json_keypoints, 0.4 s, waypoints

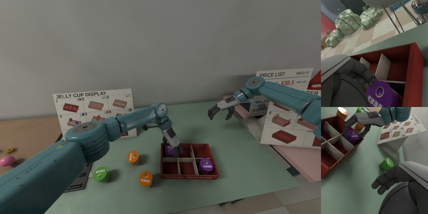R 542 -376 953, 0 0 -100, 17 98 0, 72, tips 15 3 124, 22 90 125, 4 90 125. L 427 -86 862, 0 0 -100, 77 64 0, 48, tips 15 -14 124, 21 -77 125, 4 -76 125. Base. Camera 149 -8 1385, 77 -7 -64, -9 -100 0
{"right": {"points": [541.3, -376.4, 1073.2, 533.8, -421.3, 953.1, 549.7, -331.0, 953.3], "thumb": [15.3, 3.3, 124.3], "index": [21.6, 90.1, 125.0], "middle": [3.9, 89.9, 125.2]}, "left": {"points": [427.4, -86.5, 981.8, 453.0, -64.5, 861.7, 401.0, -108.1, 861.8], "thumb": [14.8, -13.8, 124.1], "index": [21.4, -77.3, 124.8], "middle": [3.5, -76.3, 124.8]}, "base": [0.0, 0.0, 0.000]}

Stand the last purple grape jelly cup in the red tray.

{"right": {"points": [541.3, -376.5, 1073.1, 533.5, -422.8, 953.0, 549.9, -329.6, 953.2], "thumb": [15.3, 2.3, 124.3], "index": [20.6, 92.1, 125.0], "middle": [3.9, 91.9, 125.2]}, "left": {"points": [427.4, -86.7, 980.6, 453.5, -64.2, 860.5, 400.4, -108.7, 860.7], "thumb": [14.8, -12.8, 124.1], "index": [21.5, -78.6, 124.9], "middle": [3.7, -77.4, 124.9]}, "base": [-0.1, -0.2, 0.000]}
